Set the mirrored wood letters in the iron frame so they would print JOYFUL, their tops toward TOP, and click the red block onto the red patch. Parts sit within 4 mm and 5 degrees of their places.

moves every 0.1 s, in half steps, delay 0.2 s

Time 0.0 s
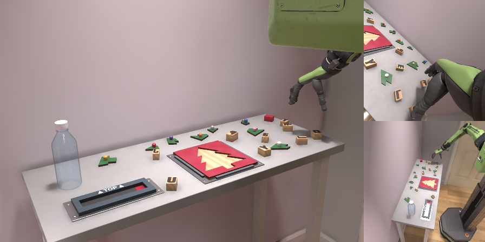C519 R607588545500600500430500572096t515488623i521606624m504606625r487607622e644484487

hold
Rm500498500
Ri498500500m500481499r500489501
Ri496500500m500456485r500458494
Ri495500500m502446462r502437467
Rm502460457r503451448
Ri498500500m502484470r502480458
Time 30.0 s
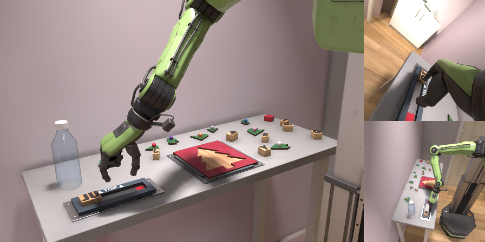C519 R462601449496598521408504462031t515515624i515578626m506544574r490540566e517503494

hold
R500500500
hold
hold
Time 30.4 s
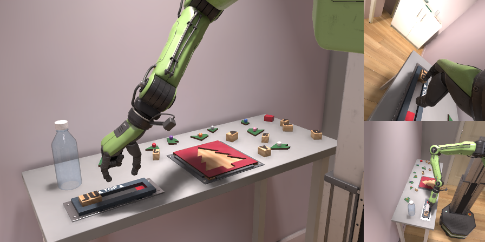C519 R462601449496598521408504461031t515515624i515578626m506544574r490540566e516502494

B498500500
B492500500
B483500500
B473500501
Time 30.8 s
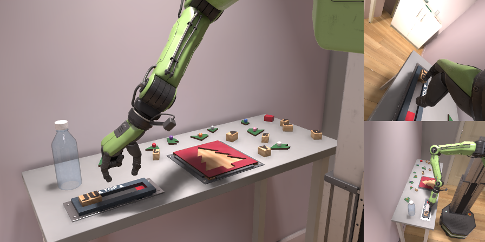C519 R462601449496598521408504462031t515515624i515578626m506544574r490540566e518502495

B463500501
B455500501
B449500501
B443500501
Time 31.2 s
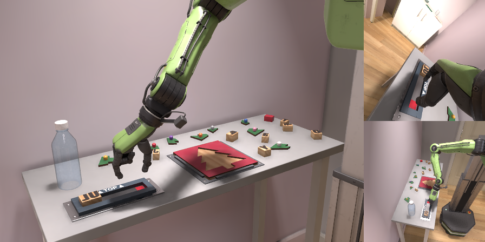C519 R470601454496598521408505461031t515515624i515578626m506544574r490540566e525502500

B437500502
B433500502
B430500502
B428500502
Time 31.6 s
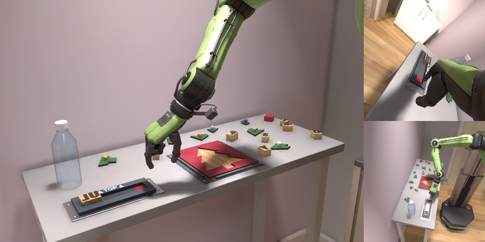C519 R489601468496598521408505461031t515515624i515578626m506544574r490540566e544502513

B427500502
B429500502
B431500502
B435500503
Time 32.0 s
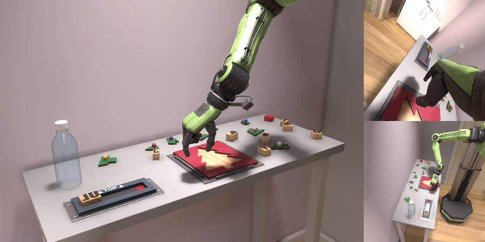C519 R513601485496598521408504461031t515515624i515578626m506544574r490540566e568502530

B439500503
B445500502
B451500501
B460500501
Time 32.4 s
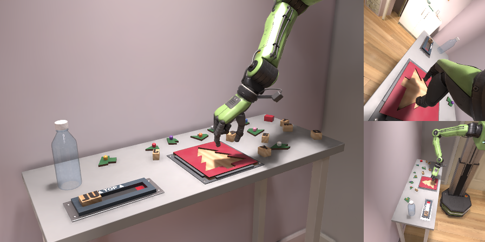C519 R538601502495598520409504460031t515515624i515578626m506544574r490540566e594502549

B468500501
B477500501
B486500500
B495500498
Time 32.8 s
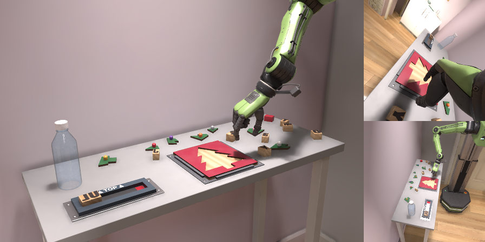C519 R550601511495598520409504460031t515515624i515578626m506544574r490540566e604503557

B500500491
B501500477
B500500462
B500500449
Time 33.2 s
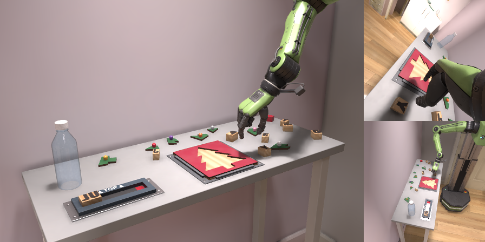C519 R553601514496598521408504461031t515515624i515578626m506544574r490540566e609502560

R505498505500500500500 B500500439
B500500430
B500500425
B500500423
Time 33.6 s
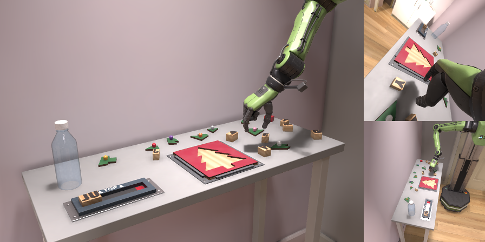C519 R561601530499598521404505473031t515515624i515578626m506544574r490540566e621502568

R500500500 B500500424
B500500429
B500500435
B500500445
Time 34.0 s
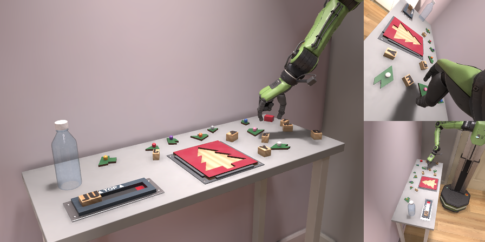C519 R582601556504598521400505498031t515515624i515578626m506544574r490540566e652502579

B500500456
R499500498 B500500470
B500500484
R499498498
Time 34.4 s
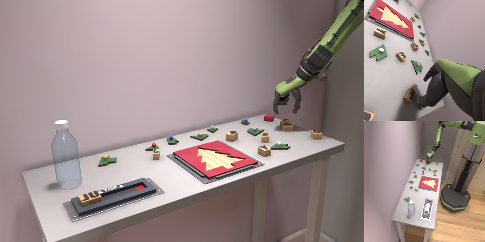C519 R597601569507598520401505512031t515515624i515578626m506544574r490540566e666502581

hold
R499500498
hold
hold
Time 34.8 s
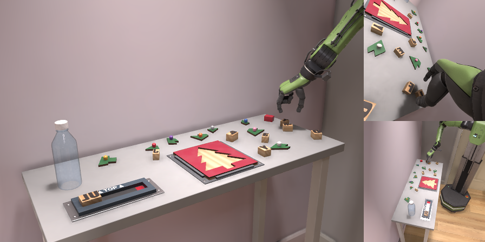C519 R600601571507598520401504515031t515515624i515578626m506544574r490540566e670502581

R500500500500500500500i500501500
R499508496501498502500t500499500i500502500
R497520489501498504500
R496530484501498504500
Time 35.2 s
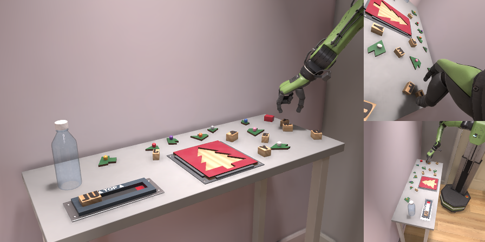C519 R599601570507598520401504514031t515515624i515579626m506544574r490540566e670502581

R494536484501496504500t500499500
R495538486501496504500
R495536488
R496530493
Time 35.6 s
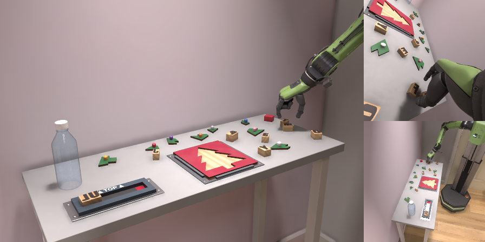C519 R599607568504598521401501512033t515514624i515580626m506544574r490540566e677515574

R497524497502500501500
R500516500
R500508500
hold
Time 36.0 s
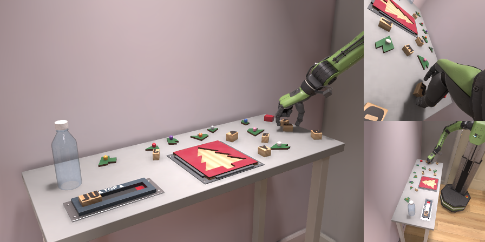C519 R598613566502598522401500512033t515513624i515580626m506544574r490540566e681524567

hold
hold
Rt500505500i499495500
R500500500
Rt500505500i500495500
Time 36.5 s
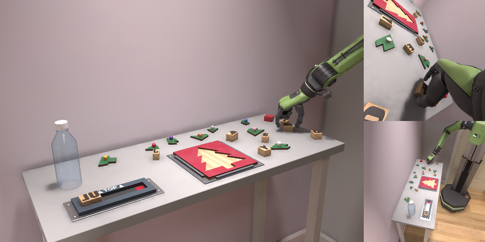C519 R598614566502598522401500512032t515514625i515579626m506544574r490540566e681526566

Rt500504500i500494500
Rt500504500i500493500
Rt500504500i500493500
Rt500504500i500493500
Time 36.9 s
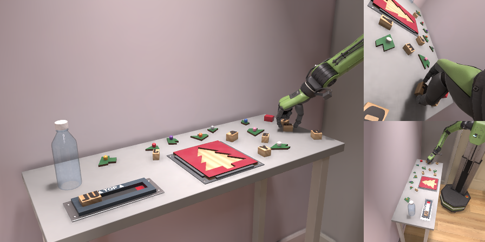C519 R598614567502598522401500512023t515520625i515573626m506544574r490540566e681526566

Rt500501500
Rt500504499i501494498
Rt501509498i502491497m500500497r500501498
Rt501514497i502489497r500500497
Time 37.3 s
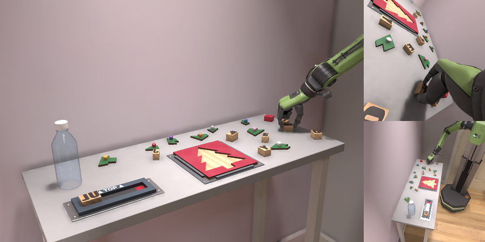C519 R598614566502598522401500512020t515521625i515568626m506544574r490540566e681526566

Rm500500497r500500497
R500494500m500500497r500500497
R500482500i501488497m500500497r500500497
R500466500498500499500t501512498m500500497r500500497
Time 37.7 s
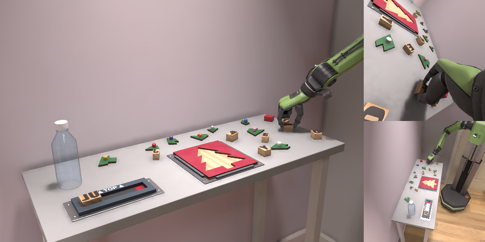C519 R598614567502598522401500512018t515523624i515567626m507544570r490540562e681525566

R499452502499502498500
R494450507501508498500m500500497r500501497
R487460511504520499500
R479474524506538502500m500500497r500501498
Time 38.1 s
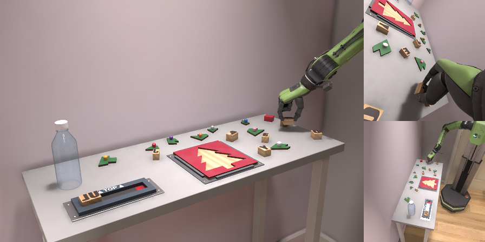C519 R597605567503598521401500514018t515522624i515567625m507544567r490541559e677515574

R472486538507558506500
R467494549506572508500m500501498r500501499
R463496554507580506500
R462496558505584505500
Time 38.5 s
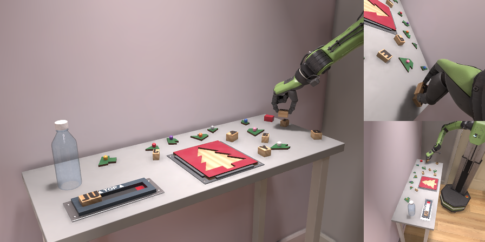C519 R592602575509597523413496550018t515523624i515567625m507544564r490542557e674523570

R463496556503586503500
R465498555501586502500
R470498552500586500500
R475498547498578499500
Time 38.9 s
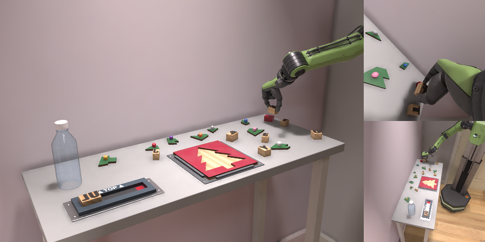C519 R586602584518597517452493587018t515523624i515567625m507545563r490542556e664535563

R481502541498568499500
R490506530498552499500
R497508518498534499500
R500506508500516500500
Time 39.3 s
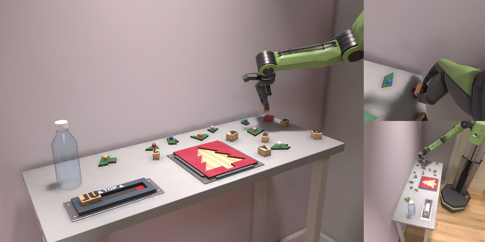C519 R581603593524597504504495600018t515523624i515567625m507545563r490542556e643541555

hold
R502500501
R502500501502500501500
R500500500
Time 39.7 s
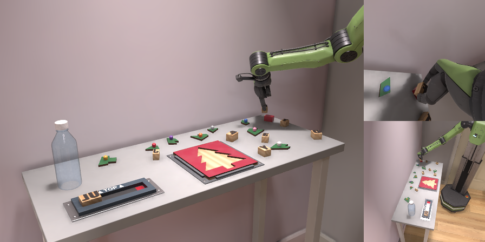C519 R581604594524597501515496599018t515523624i515567625m507545563r490542556e637541553

R500500500500500500500
B500500503
B500500514
R499498498 B500500529
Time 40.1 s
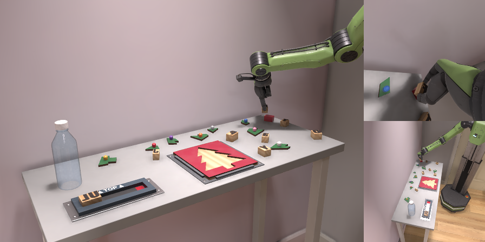C519 R581604594524597501515495599018t515523624i515567625m507545563r490542556e637541553

B500500545
R497498495 B500500557
B500500566
R499500498 B500500572
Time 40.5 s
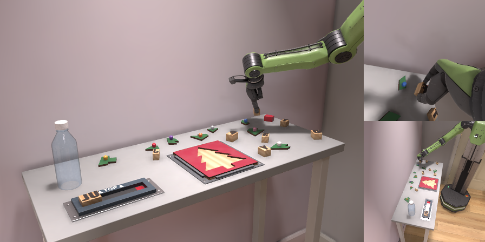C519 R566604582523597504503496600018t515523624i515567625m507545563r490542556e626541548

B500500575
B500500574
B500500569
B500500561
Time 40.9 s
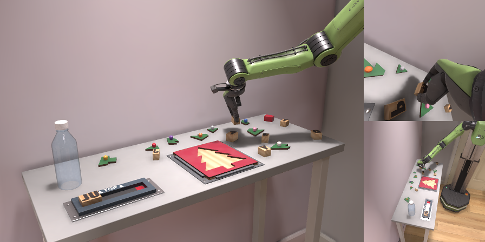C519 R544604559522597508484496599018t515523624i515567625m507545563r490542556e613541539

B500500551
B500500538
R501500502 B500500523
B501500508
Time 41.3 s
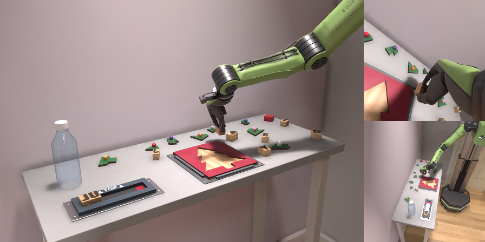C519 R529604533521597512466496594018t515523624i515567625m507545563r490542556e598541524

R501500502 B507500503
B517500504
B529500509
B540500513
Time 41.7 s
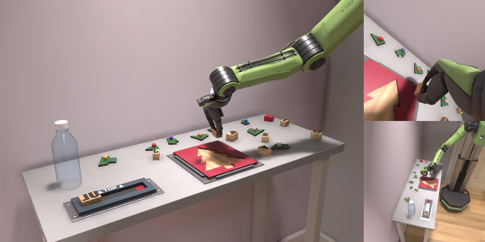C519 R527603530520597512465496593018t515523624i515567625m507545563r490542556e596541522

B549501517
B556501520
B561501521
B566501521
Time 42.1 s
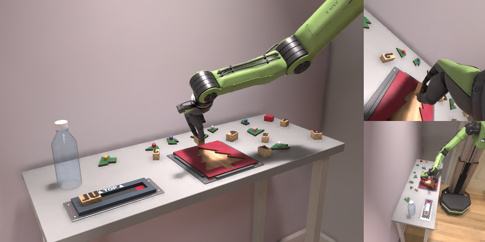C519 R509604514520597513461496592018t515523624i515567625m507545563r490542556e581541510

B568502523
R499500498 B570502523
B568502522
B565501520
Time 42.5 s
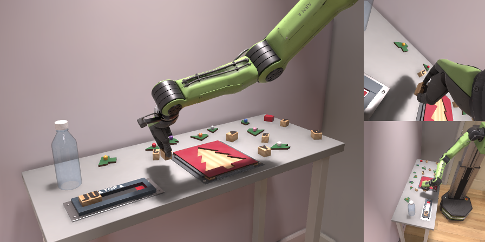C519 R483604487519597514455496589018t515523624i515567625m507545563r490542556e556541489

B559501519
R503498503 B553501517
B544501515
B535501511
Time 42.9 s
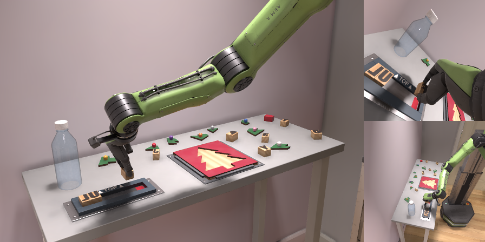C519 R459604459518597516450496586018t515523624i515567625m507545563r490542556e532541465

B524500507
B513500503
hold
hold
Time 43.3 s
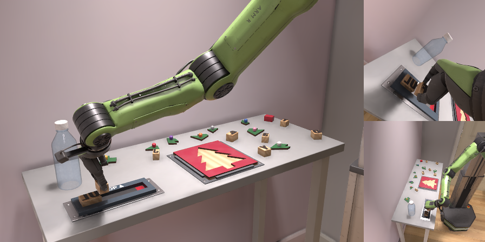C519 R448604445518597516447495585018t515523624i515567625m507545563r490542556e518541451

hold
hold
hold
hold
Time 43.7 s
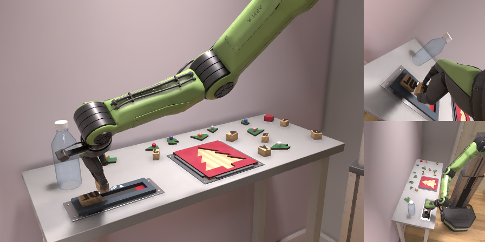C519 R449603446517597516447496585018t515523624i515567625m507545563r490542556e518541451

hold
hold
R502502507502504501500
R502506515501506502500
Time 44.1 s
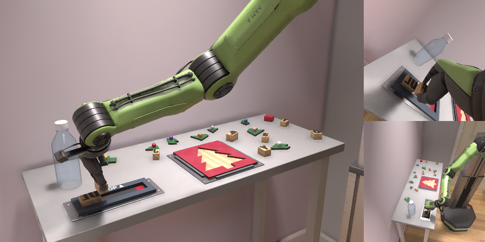C519 R448604445518597516447496585018t515523624i515567625m507545563r490542556e518541451

R501510519
R503512519502500501500
R502514515
R501514511500500500500
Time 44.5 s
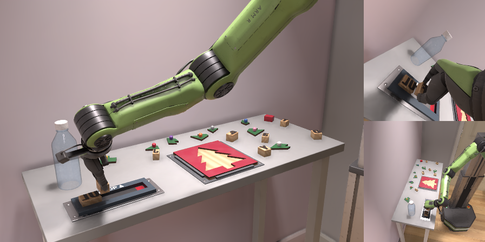C519 R449606449517597517449494586018t515523624i515567625m507545563r490542556e518541452

R501514504
R500514500498500499500
R500514500
R500512500498500499500
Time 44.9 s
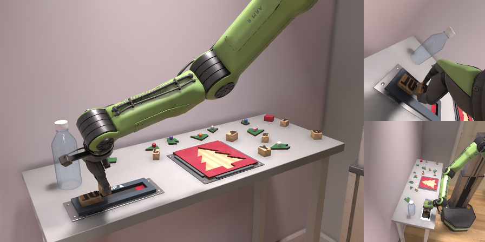C519 R449608450517597516449494586018t515523624i515567625m507545563r490542556e518541451

R500510500
R501506498
hold
R503500497
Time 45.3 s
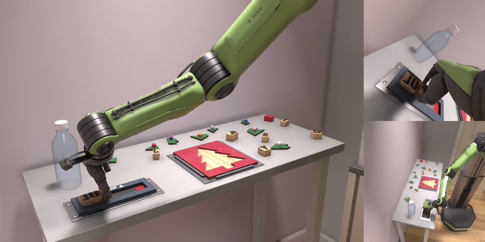C519 R449611450518597515449496586018t515523624i515567625m507545563r490542556e518542450

R503502495499500502500
hold
R499504496498500499500
R497506497
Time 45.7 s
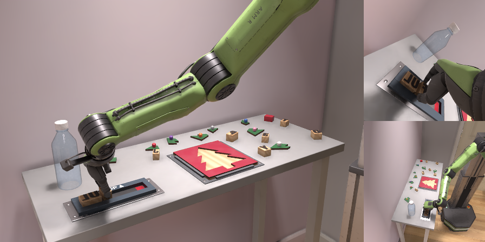C519 R449611450517597515449496586018t515523624i515567625m507545563r490542556e519542450

R495508497498502499500
R494510498498502499500
R496506499
hold
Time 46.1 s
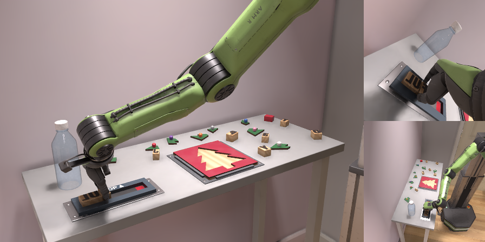C519 R448613449518598513450497587018t515523624i515567626m507545563r490542556e518542449

R499500498
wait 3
Rt500506499i501494499
Rt501500500i500499500
Rt500498500i500501500
Rt500497500i500502500
